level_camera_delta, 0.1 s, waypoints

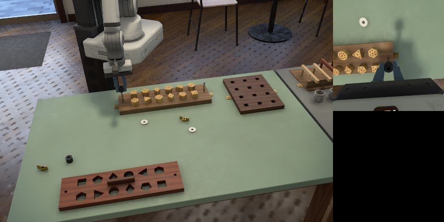R -223 766 1137, 0 100 0, -99 0 -17, 22. Base. Camera 1642, -3 62 79, 100 4 0

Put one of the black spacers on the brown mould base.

R500505502500499500492 B501500500
